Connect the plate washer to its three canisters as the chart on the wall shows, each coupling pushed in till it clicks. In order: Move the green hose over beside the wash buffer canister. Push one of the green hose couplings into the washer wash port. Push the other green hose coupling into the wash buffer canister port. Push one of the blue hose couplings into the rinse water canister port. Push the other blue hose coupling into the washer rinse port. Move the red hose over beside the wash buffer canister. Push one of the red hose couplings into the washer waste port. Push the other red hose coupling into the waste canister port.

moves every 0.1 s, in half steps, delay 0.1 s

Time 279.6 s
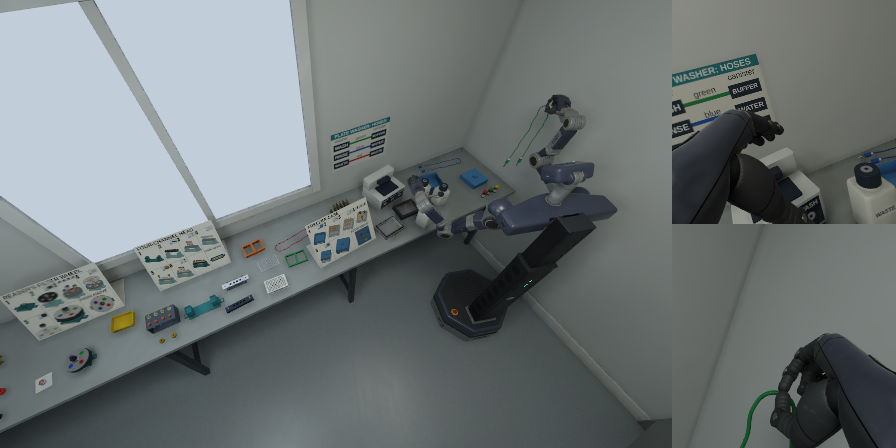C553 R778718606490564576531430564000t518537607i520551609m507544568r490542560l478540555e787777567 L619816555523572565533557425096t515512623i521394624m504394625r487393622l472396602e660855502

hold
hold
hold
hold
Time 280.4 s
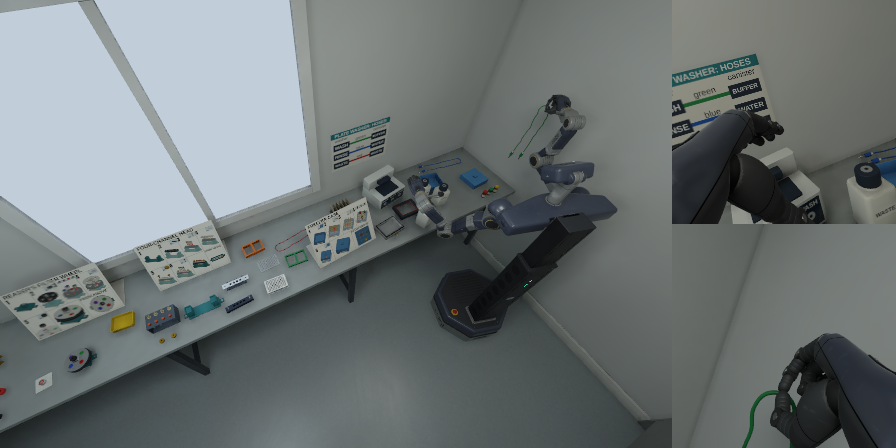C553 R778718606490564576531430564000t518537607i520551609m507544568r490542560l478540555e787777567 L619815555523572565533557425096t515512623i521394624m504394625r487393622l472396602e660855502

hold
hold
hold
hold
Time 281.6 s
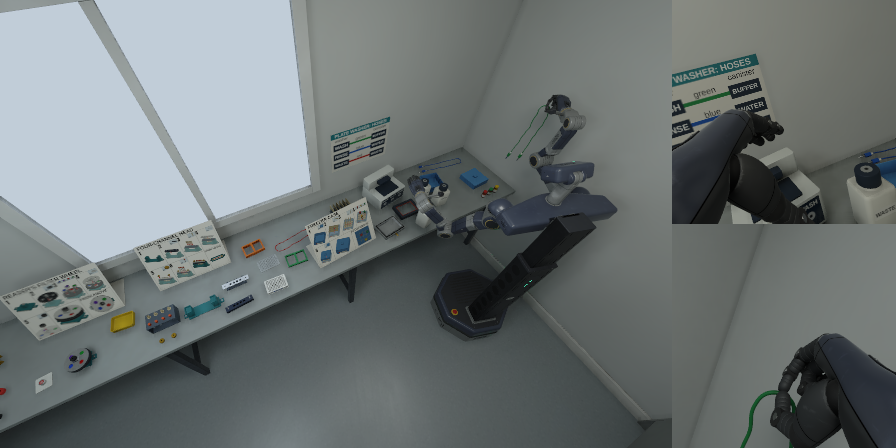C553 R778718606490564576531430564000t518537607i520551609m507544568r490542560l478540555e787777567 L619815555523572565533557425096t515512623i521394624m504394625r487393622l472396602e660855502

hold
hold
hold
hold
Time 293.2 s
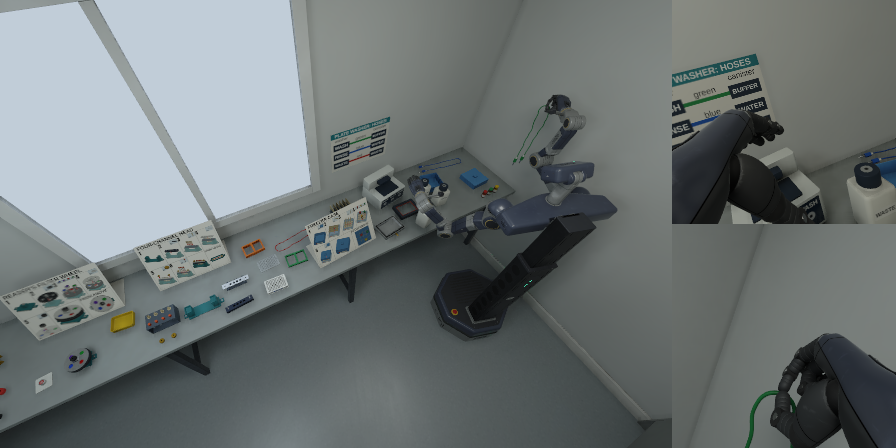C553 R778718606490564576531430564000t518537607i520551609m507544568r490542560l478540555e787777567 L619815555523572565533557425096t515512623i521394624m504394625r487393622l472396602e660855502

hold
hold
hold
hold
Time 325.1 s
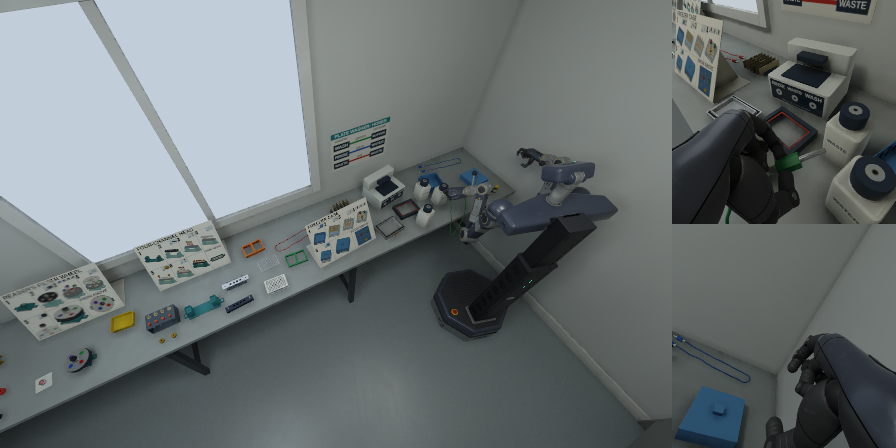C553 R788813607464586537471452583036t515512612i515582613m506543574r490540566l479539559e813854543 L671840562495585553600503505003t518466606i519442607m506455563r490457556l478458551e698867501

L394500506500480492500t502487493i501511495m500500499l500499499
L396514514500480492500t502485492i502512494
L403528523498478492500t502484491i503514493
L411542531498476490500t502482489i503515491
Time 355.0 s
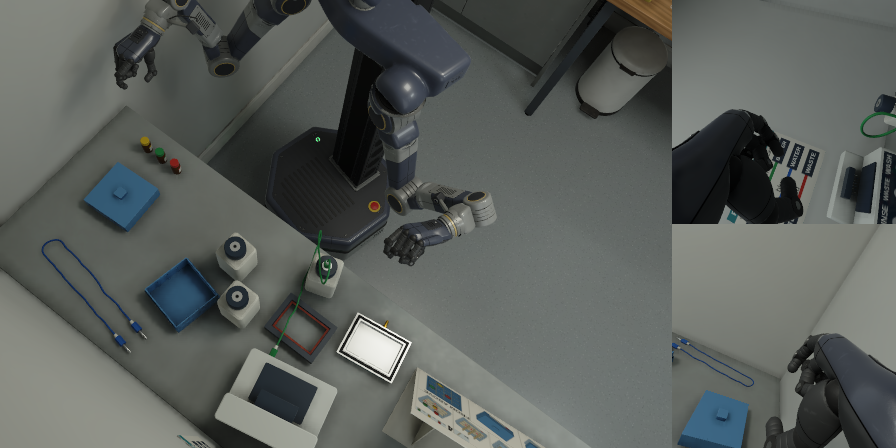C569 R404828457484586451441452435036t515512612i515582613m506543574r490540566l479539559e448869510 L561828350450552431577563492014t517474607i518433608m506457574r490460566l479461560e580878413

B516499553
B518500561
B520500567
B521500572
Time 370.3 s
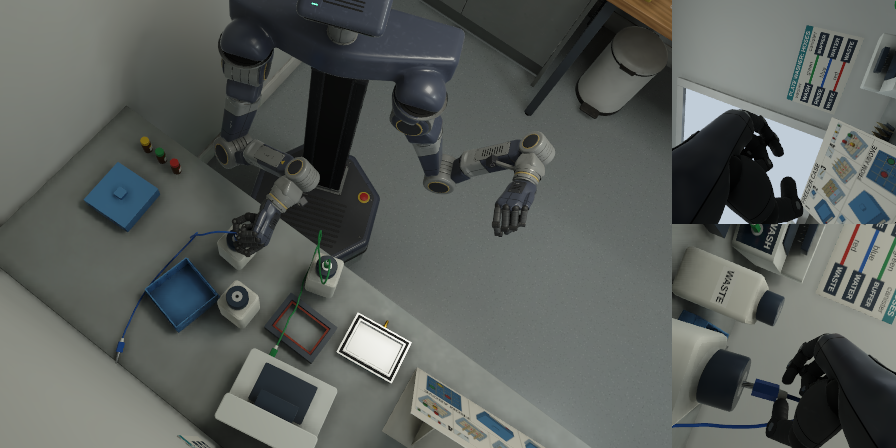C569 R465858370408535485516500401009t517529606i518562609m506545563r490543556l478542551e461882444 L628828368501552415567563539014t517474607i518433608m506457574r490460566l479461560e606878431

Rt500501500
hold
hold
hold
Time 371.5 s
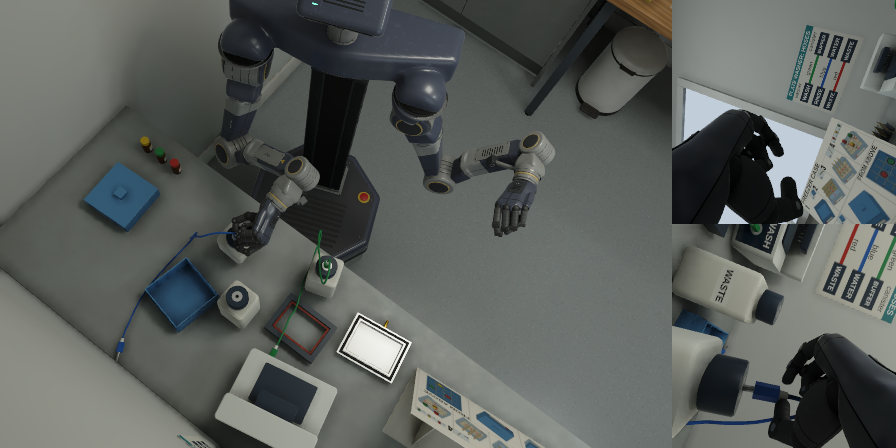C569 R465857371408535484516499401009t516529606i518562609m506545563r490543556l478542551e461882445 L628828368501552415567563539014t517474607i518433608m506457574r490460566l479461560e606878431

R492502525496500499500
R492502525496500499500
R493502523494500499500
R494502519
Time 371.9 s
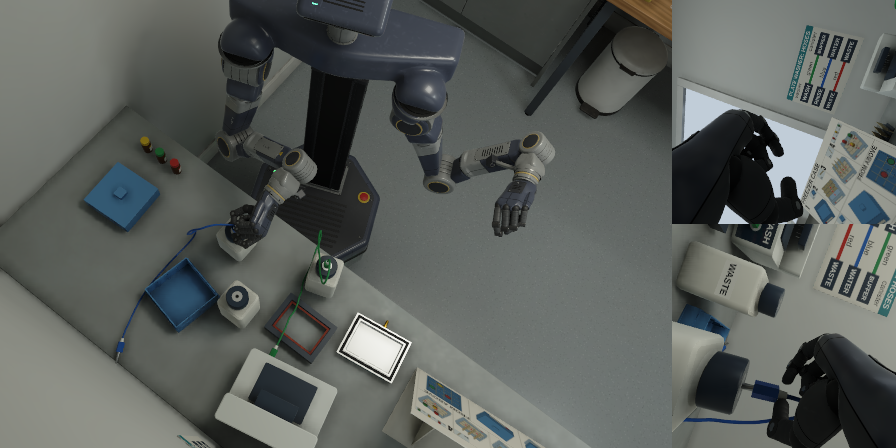C569 R464858376408535483516496401009t517529607i518562609m506545563r490543556l478542551e462884451 L628828368500552415567563539014t517474607i518433608m506457574r490460566l479461560e606878431

hold
Rt502500499
R500500500
hold
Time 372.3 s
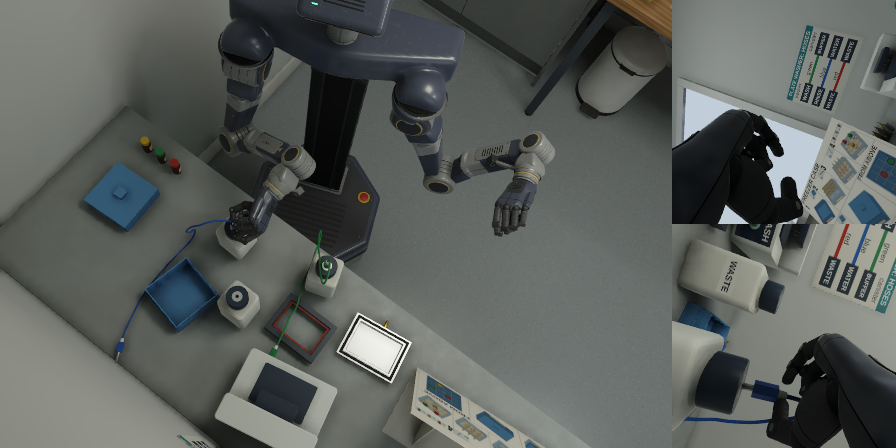C569 R463858378408535483516495402010t517529606i518562609m506545563r490543556l478542551e462885455 L628828368501552415567563539014t517474607i518433608m506457574r490460566l479461560e606878431

hold
Rt501501500
hold
hold
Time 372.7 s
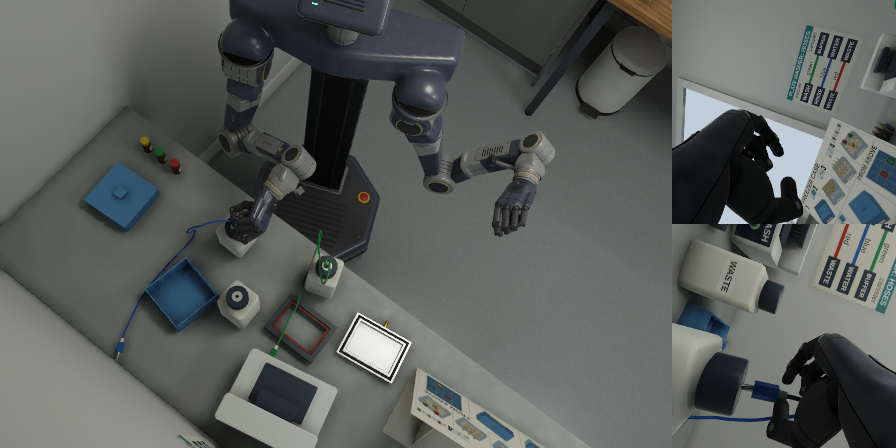C569 R463858378408535483516495401010t517529606i518562609m506545563r490543556l478542551e462885455 L628828368501552415567563539014t517474607i518433608m506457574r490460566l479461560e606878431

hold
hold
hold
hold
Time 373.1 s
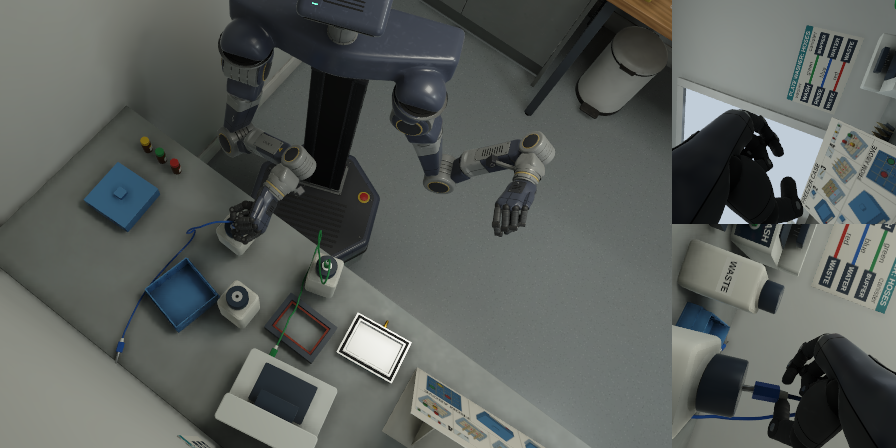C569 R463857378408535483516495401009t516529606i518562609m506545563r490543556l478542551e462885455 L628828368501552415567563539014t517474607i518433608m506457574r490460566l479461560e606878431

Rt503500500
hold
hold
hold
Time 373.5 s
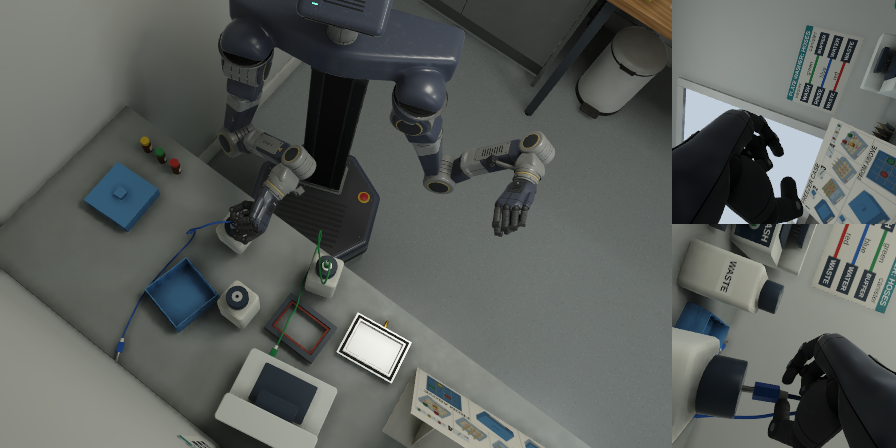C569 R463857378408535483516495402009t516529606i518562609m506545563r490543556l478542551e462885455 L628828368501552415567563539014t517474607i518433608m506457574r490460566l479461560e606878431

hold
Rt504500501
hold
hold
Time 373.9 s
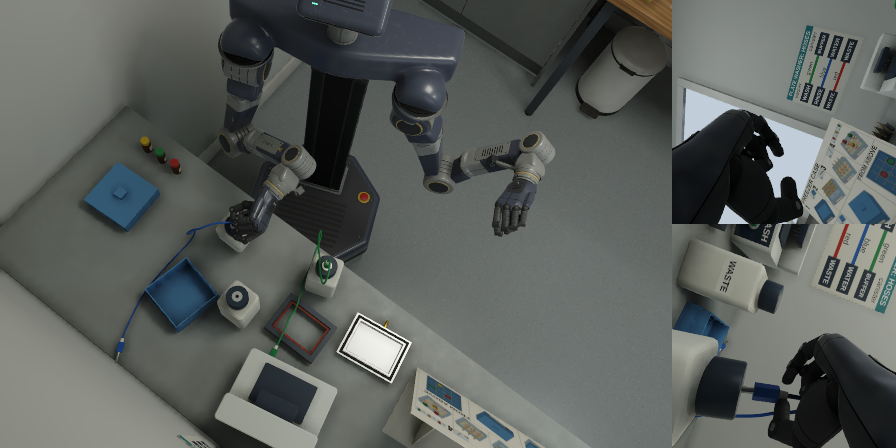C569 R463857378408535483516495402009t516529606i518562609m506545563r490543556l478542551e462885455 L628828368501552415567563539014t517474607i518433608m506457574r490460566l479461560e606878431

hold
hold
Rt505500500
hold
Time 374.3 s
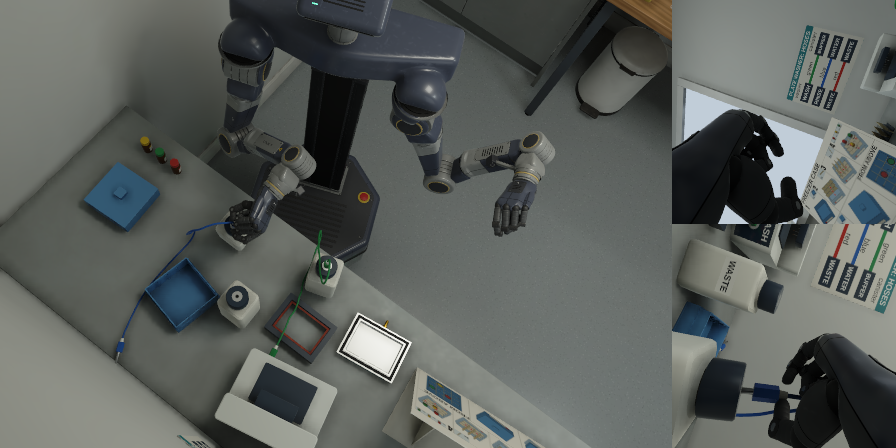C569 R463857378408535483516495402009t516529607i518562609m506545563r490543556l478542551e462885455 L628828368501552415567563539014t517474607i518433608m506457574r490460566l479461560e606878431

hold
Rt505499500
hold
hold
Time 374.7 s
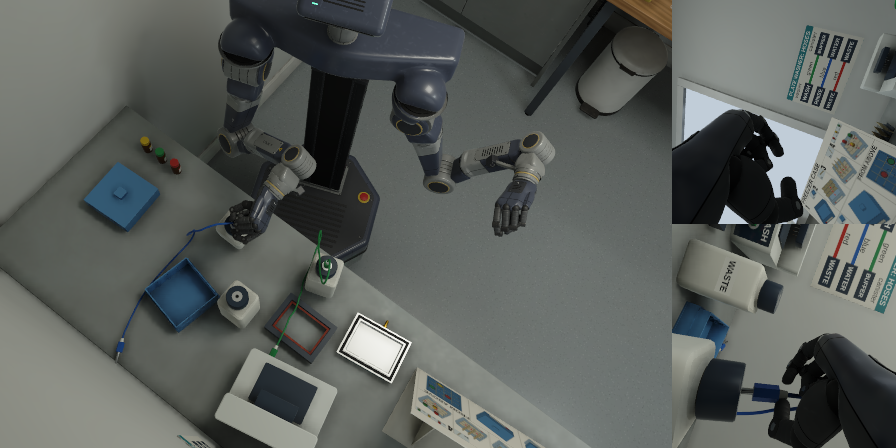C569 R463857378408535483516495402009t516529606i518562609m506545563r490543556l478542551e462885455 L628828368501552415567563539014t517474607i518433608m506457574r490460566l479461560e606878431

Rt506499500
R500504508
R500504516
R501504521
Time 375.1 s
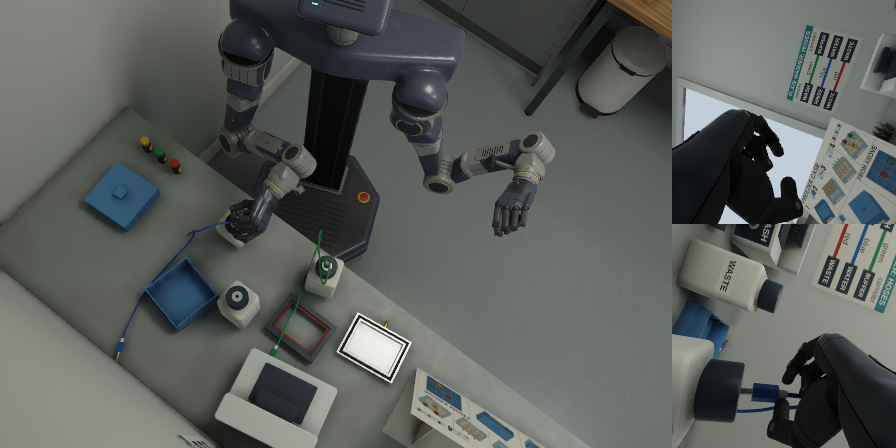C569 R463857379408535483516495402009t517529606i518562609m506545563r490543556l478542551e462885455 L628828368501552415567563539014t517474607i518433608m506457574r490460566l479461560e606878431

R501504523
R501504523
R500504518t504500501
R500504510
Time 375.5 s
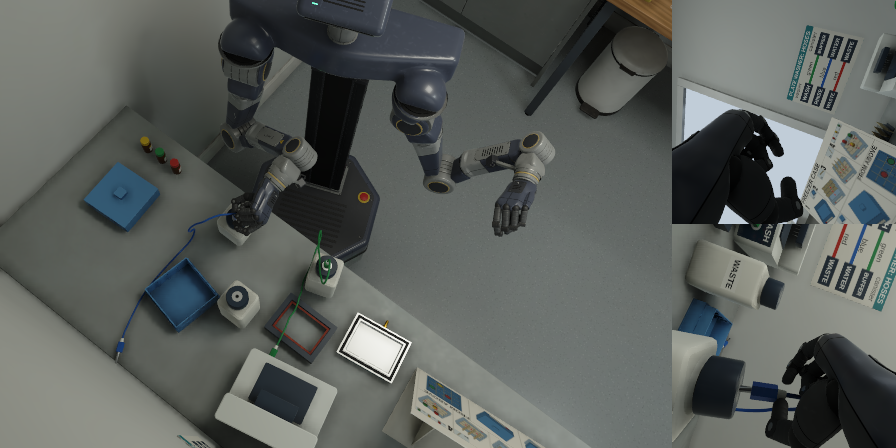C569 R464857384408535483517495402010t518528606i518562609m506545563r490543556l478542551e464886459 L628828368500552415567563539014t517474607i518433608m506457574r490460566l479461560e606878431

R499504504
Rt503500500
hold
Rt502500500
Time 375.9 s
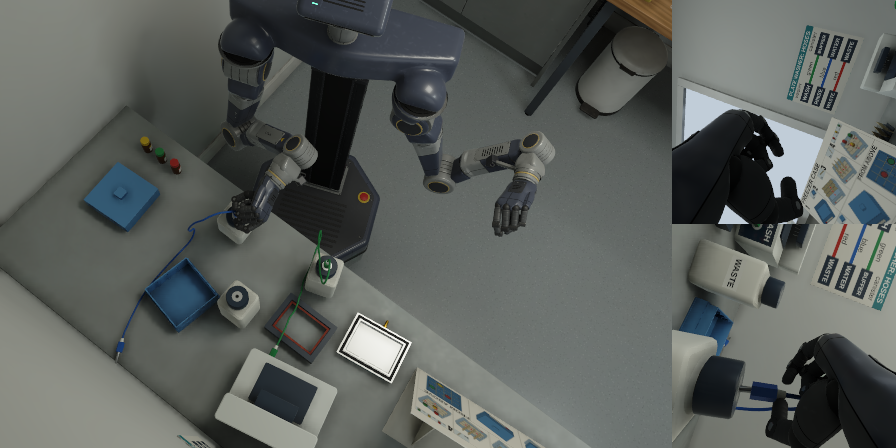C569 R464857385408535483516495402010t518529606i518562609m506545563r490543556l478542551e464886461 L628828368501552415567563539014t517474607i518433608m506457574r490460566l479461560e606878431

hold
hold
hold
hold
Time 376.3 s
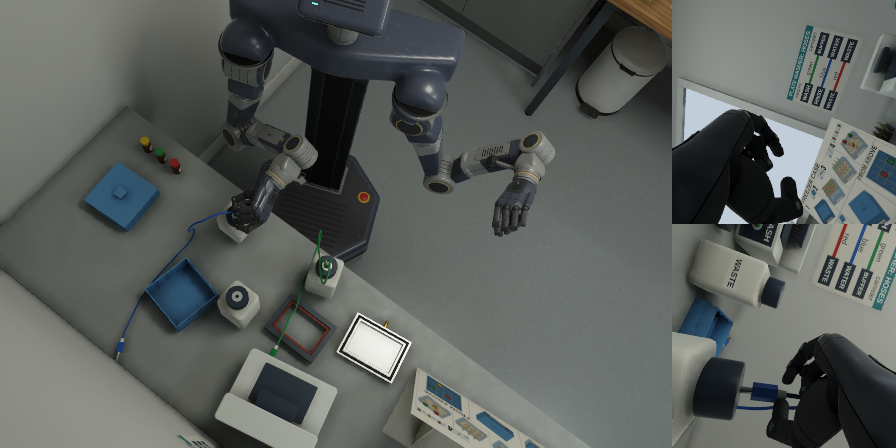C569 R464857385408535483516495402009t517529606i518562609m506545563r490543556l478542551e464886461 L628828368501552415567563539014t517474607i518433608m506457574r490460566l479461560e606878431

hold
hold
hold
hold
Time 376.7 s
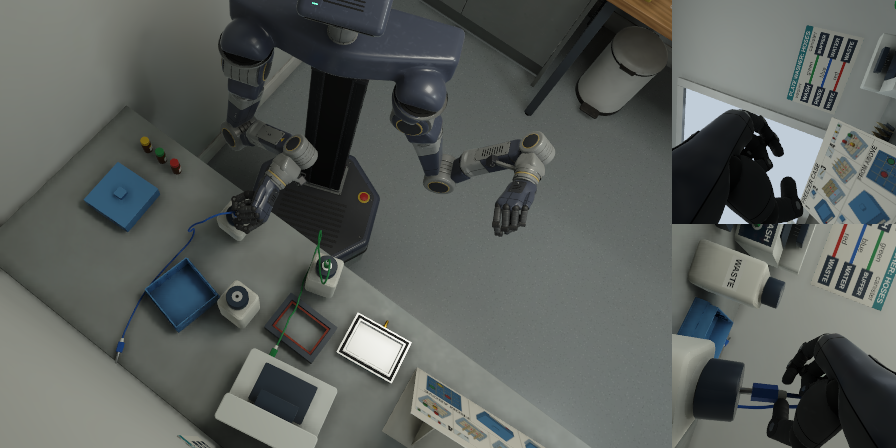C569 R464857385408535483516495402009t517529606i518562609m506545563r490543556l478542551e464886461 L628828368501552415567563539014t517474607i518433608m506457574r490460566l479461560e606878431

Rt503500501
hold
hold
Rt503500500
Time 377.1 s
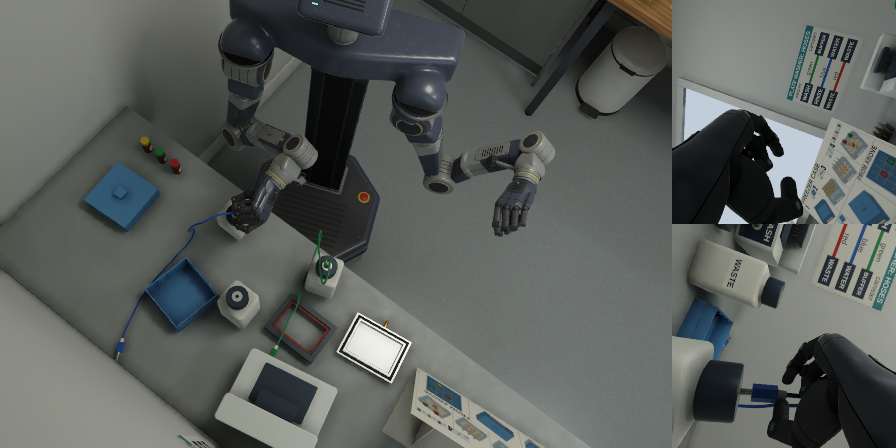C569 R464857385408535483516495402009t516529607i518562609m506545563r490543556l478542551e464886461 L628828368501552415567563539014t517474607i518433608m506457574r490460566l479461560e606878431

hold
hold
hold
Rt503499500
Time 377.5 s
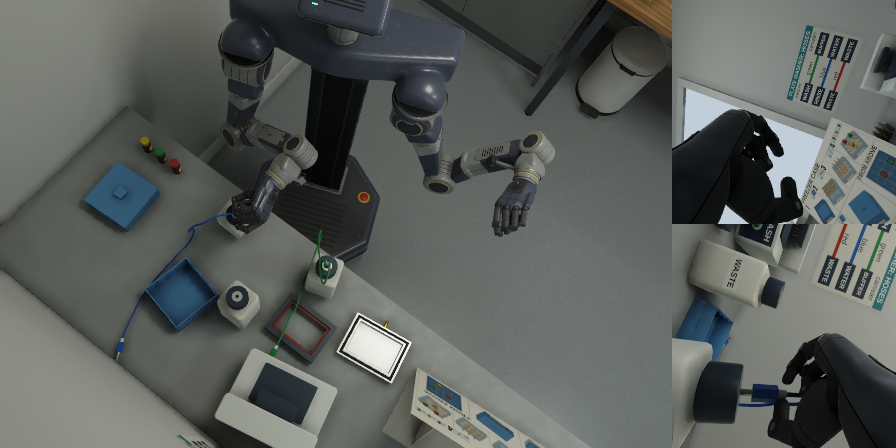C569 R464857385408535483516495402009t516529606i518562609m506545563r490543556l478542551e464886461 L628828368501552415567563539014t517474607i518433608m506457574r490460566l479461560e606878431

hold
hold
hold
Rt504500501
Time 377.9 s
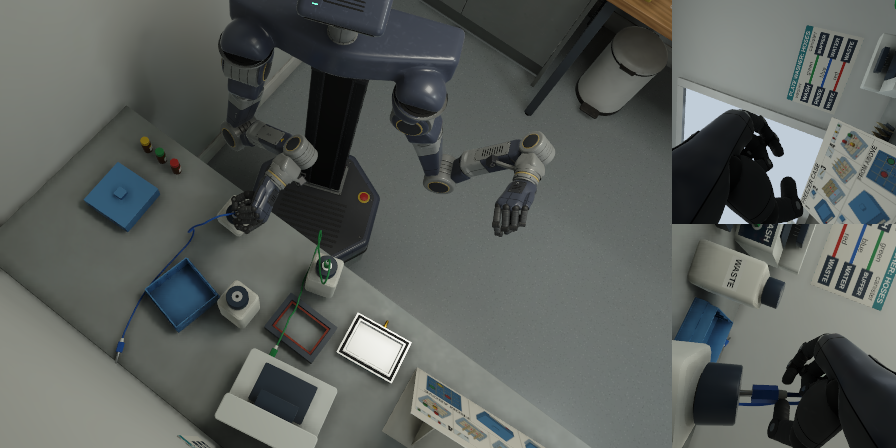C569 R464857385408535483516495402009t516529606i518562609m506545563r490543556l478542551e464886461 L628828368501552415567563539014t517474607i518433608m506457574r490460566l479461560e606878431

hold
hold
Rt504499500
hold
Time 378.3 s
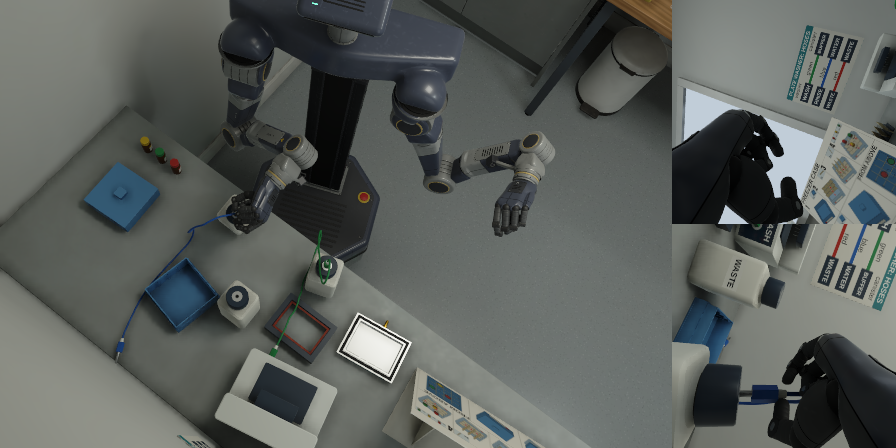C569 R464857385408535483516495402009t516529606i518562609m506545563r490543556l478542551e464886461 L628828368501552415567563539014t517474607i518433608m506457574r490460566l479461560e606878431

hold
hold
hold
hold
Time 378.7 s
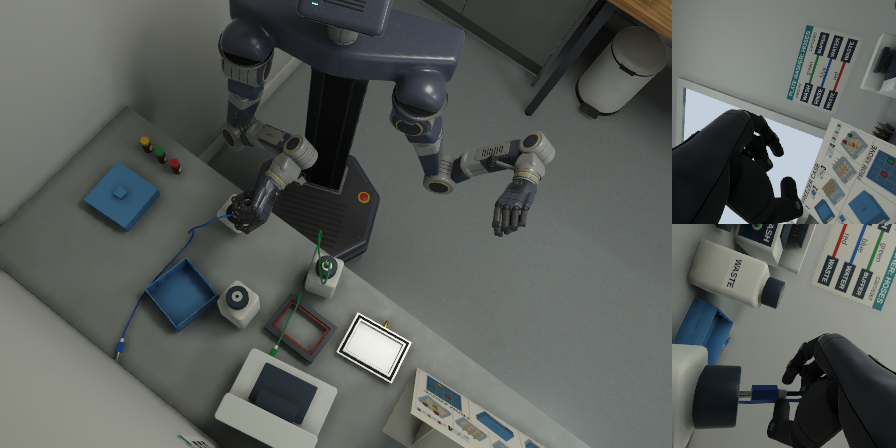C569 R464857385408535483516495402009t516529606i518562609m506545563r490543556l478542551e464886461 L628828368501552415567563539014t517474607i518433608m506457574r490460566l479461560e606878431

Rt504499501
hold
hold
Rt505499501
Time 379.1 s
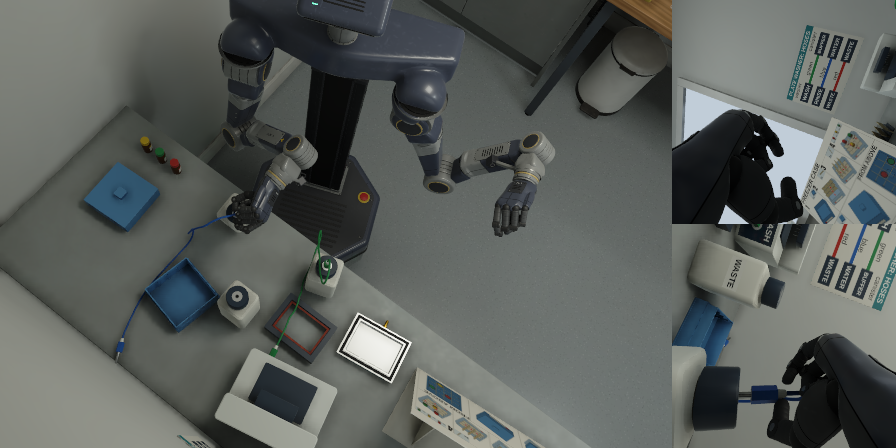C569 R464857385408535483516495402009t516529606i518562609m506545563r490543556l478542551e464886461 L628828368501552415567563539014t517474607i518433608m506457574r490460566l479461560e606878431

hold
hold
hold
Rt504499502
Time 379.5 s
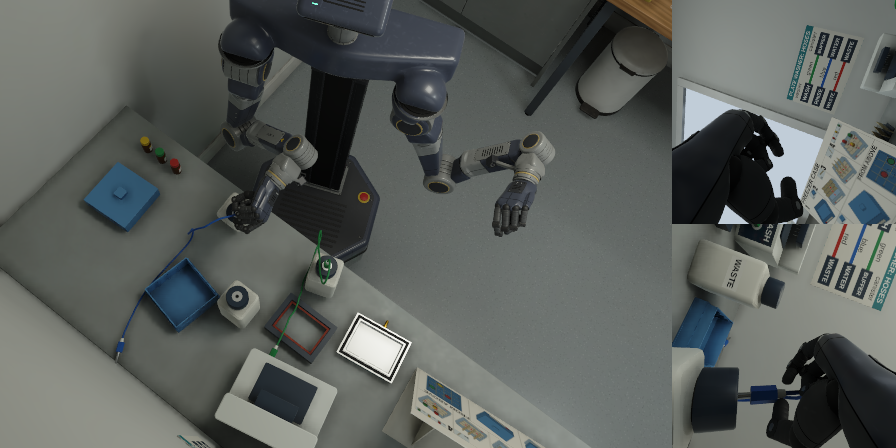C569 R464857385408535483516495402010t517529606i518562609m506545563r490543556l478542551e464886461 L628828368500552415567563539014t517474607i518433608m506457574r490460566l479461560e606878431

hold
hold
hold
Rt503500500
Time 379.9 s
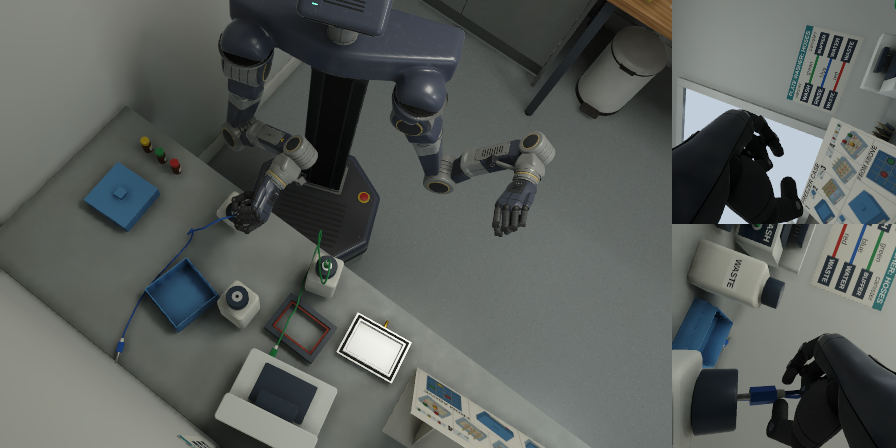C569 R464857385408535483516495402010t517529607i518562609m506545563r490543556l478542551e464886461 L628828368501552415567563539014t517474607i518433608m506457574r490460566l479461560e606878431

hold
hold
hold
hold
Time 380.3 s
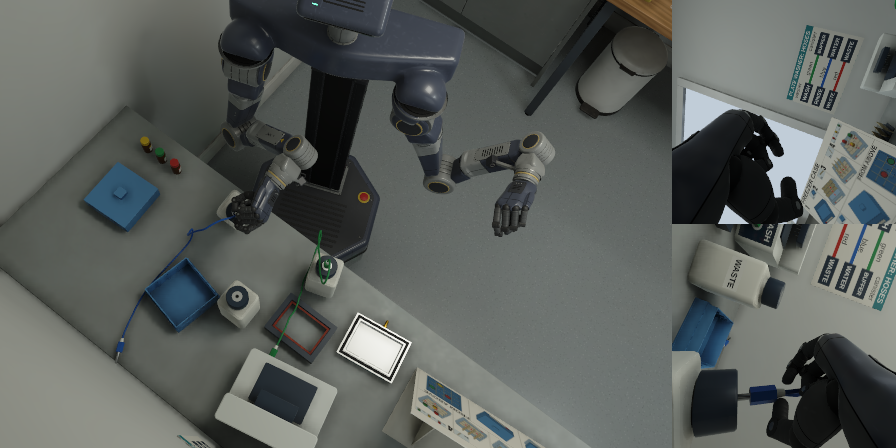C569 R464857385408535483516495402009t517529607i518562609m506545563r490543556l478542551e464886461 L628828368501552415567563539014t517474607i518433608m506457574r490460566l479461560e606878431

hold
hold
Rt502499500
hold
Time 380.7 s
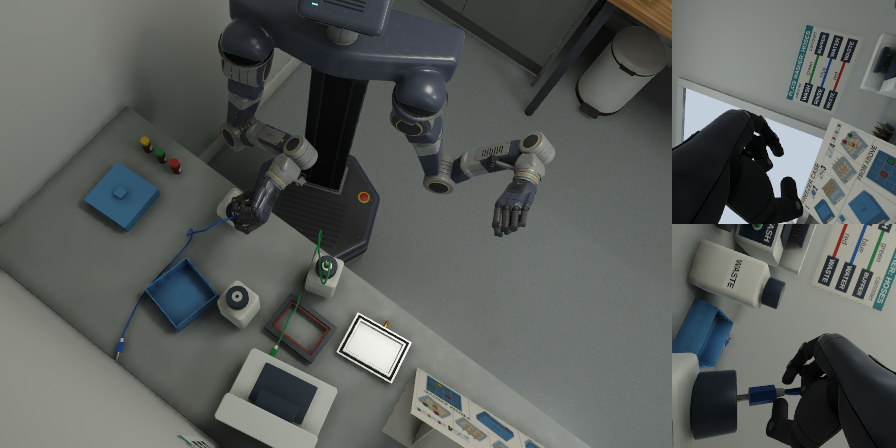C569 R464857385408535483516495402009t518529607i518562609m506545563r490543556l478542551e464886461 L628828368501552415567563539014t517474607i518433608m506457574r490460566l479461560e606878431

hold
Rt501499500
hold
hold
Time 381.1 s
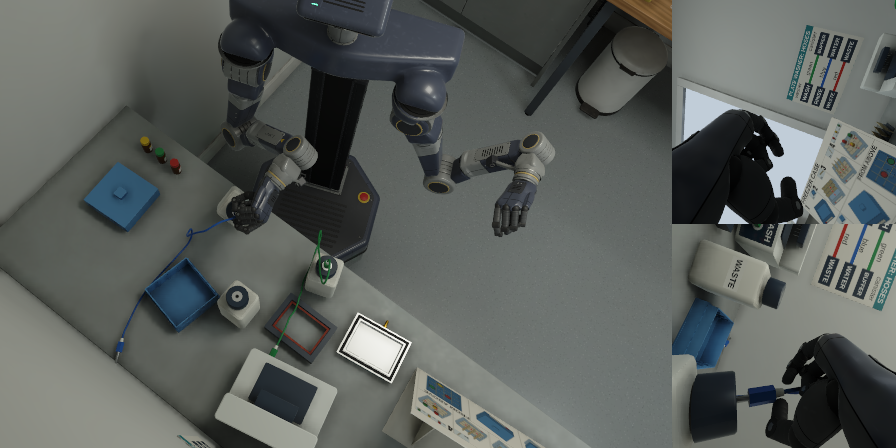C569 R464857385408535483516495401010t518528606i518562609m506545563r490543556l478542551e464886461 L628828368501552415567563539014t517474607i518433608m506457574r490460566l479461560e606878431

hold
Rt500500501
Rt500501500
hold
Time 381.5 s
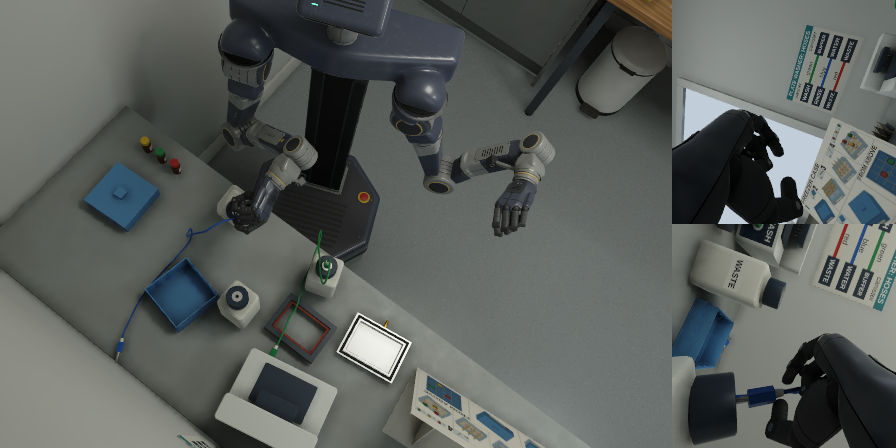C569 R464857385408535483516495401010t518528607i518562609m506545563r490543556l478542551e464886461 L628828368501552415567563539014t517474607i518433608m506457574r490460566l479461560e606878431

Rt500501500
hold
hold
Rt499500500
